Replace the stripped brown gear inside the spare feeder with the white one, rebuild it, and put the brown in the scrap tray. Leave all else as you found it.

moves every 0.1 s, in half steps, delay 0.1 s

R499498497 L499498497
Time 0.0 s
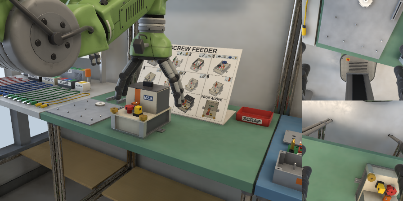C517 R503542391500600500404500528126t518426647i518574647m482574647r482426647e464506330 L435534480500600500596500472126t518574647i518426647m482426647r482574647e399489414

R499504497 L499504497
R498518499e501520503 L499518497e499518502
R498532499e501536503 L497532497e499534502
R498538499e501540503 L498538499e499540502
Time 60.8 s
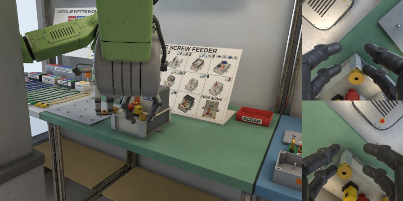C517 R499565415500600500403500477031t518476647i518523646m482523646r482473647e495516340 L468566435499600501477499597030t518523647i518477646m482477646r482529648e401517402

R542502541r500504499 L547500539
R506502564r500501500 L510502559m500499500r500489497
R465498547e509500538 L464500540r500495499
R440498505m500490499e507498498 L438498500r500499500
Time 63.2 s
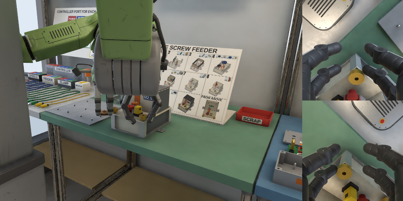C517 R497565416500600500403500477031t518476647i518523646m482523647r482471648e496515341 L467566435500600500477500597030t518523647i518477646m482476647r482524647e400516400

R550502508r500504499 L559498509
Rr500501500 Lm500499500r500488498
Lr500490498
Lr500497499
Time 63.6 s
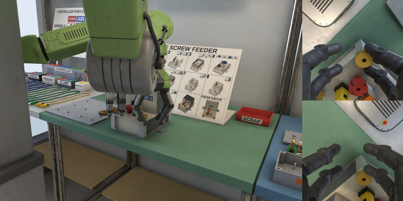C517 R505566417499600500403499477031t518476647i518523646m482525647r482477647e493515341 L476566436499600500477500597031t519523647i518477646m482477647r482524647e407517405

R494498504 L497498503r500501500
R489498534m500498499 L492500533
R482498559m500498499 L483500558
R460498549 L457500540
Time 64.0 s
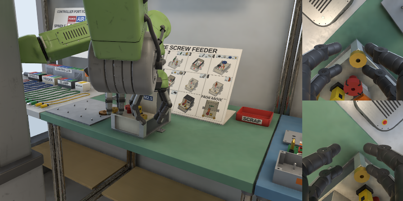C517 R503566420500600499403500476031t518476647i518523646m482531648r482477647e494515344 L474566439500600500477500597031t519524647i518477646m482477646r482523646e408517405

R443500509m500490498 L439502503
R462500460m500496500 L455502462
R497496435m500499500 L491500439m500512498
R535500451m500501500r500503499 L536498456m500506499
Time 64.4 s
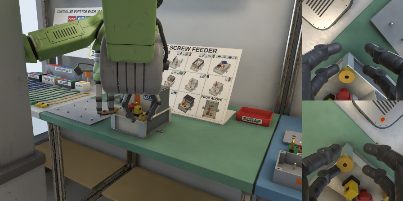C517 R497565418501600500403500477031t518476647i518523646m482522646r482469648e496516342 L467566437500600500477500597031t518524647i518477646m482475647r482523646e400516401

R557502491r500509498 L561498497m500502500
R540502541m500501500r500504499 L547498539r500493499
R503502565r500501500 L510500559m500499500r500488498
R465498547 L463500542r500495499
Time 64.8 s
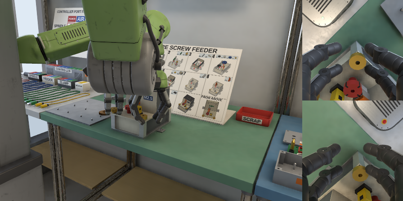C517 R503566420499600499403499477031t518476647i518523646m482531648r482477647e494516344 L474566439499600500477500597031t518524647i518477646m482477646r482525647e407517405

R442498506m500491499 L437500502r500499500
R459498457 L452502458
R494496431m500499500 L487500437m500512498
R533500453 L534500460m500506499r500501500
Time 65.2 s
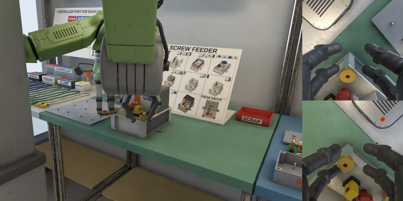C517 R497565420501600500403501477031t518476647i518523646m482523647r482469648e496516345 L466566438500600500477500597031t518524647i518477646m482474647r482523646e401516401

R558502494r500510498 L562500500m500502500
R541502543r500504499 L549498540r500494499
R505502566r500501500 L510500559m500499500r500489498
R465498547 L463500542m500499500r500495499
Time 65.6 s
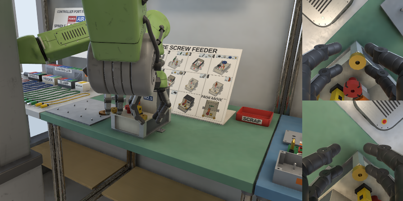C517 R503566420499600500403499477031t518476647i518523646m482531648r482477647e494516344 L474566439499600500477500597031t518523647i518477646m482477646r482525647e407517405

R443498504m500491498e506496496 L438500500r500499500e480500486
R457498456 L450502458
R493496433m500499500 L487500437m500512498
R535500453 L534500460
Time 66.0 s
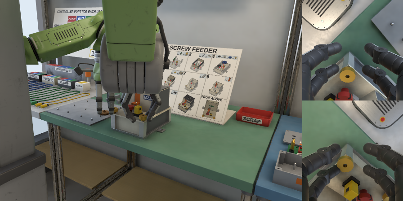C517 R496565420501600500403501477031t518476647i518523646m482523646r482469648e496516345 L466566438500600500477500597031t518523647i518477646m482474647r482523647e402518401

R558502494r500510498 L564500501m500502500
R541502543r500504499 L549498540
R505502566r500501499 L510500559r500489498
R466498545 L462500539r500496499
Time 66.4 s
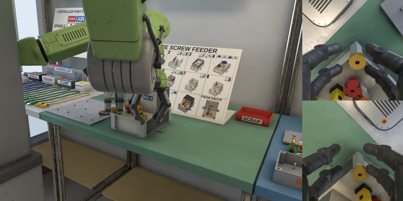C517 R503566422499600499403499477031t518476647i518523646m482532648r482477647e495516347 L474566441499600500477500597031t518523647i518477646m482477646r482524647e408519405

R441498503m500490498r500499500 L436500499
R457498456m500496499 L452502458
R493498433m500499500 L489500438m500511498r500501500
R535500453 L536498460
